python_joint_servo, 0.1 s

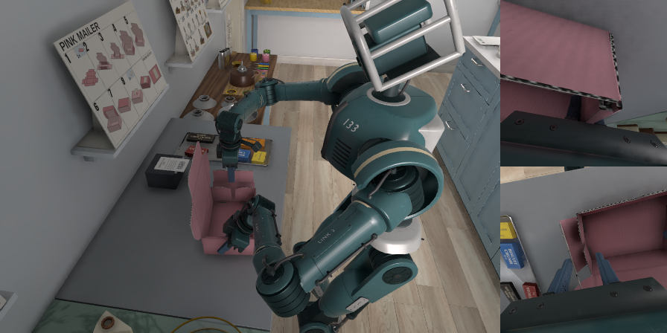R joints 71 31 -76 105 74 -103 71, 426 -115 140, 0 -9 -100, -1 100 -9, 44. L joints 65 36 -101 115 25 -77 94, 443 108 28, 55 0 -83, -2 100 -1, 10. Torso joints 419. Base. Camera 338 769 869, 2 -78 -62, -100 -3 0
right.servo_j([1.247, 0.544, -1.328, 1.838, 1.294, -1.791, 1.233])
right.gripper.move(0.044)
left.servo_j([1.131, 0.627, -1.758, 2.014, 0.443, -1.336, 1.644])
left.gripper.move(0.010)
torso.move(0.419)
base.move(0.000, 0.000, 0.000)

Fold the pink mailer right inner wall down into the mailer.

right.servo_j([1.210, 0.717, -1.267, 1.899, 1.360, -1.672, 1.122])
left.servo_j([1.120, 0.618, -1.765, 2.003, 0.424, -1.332, 1.655])
left.gripper.move(0.009)
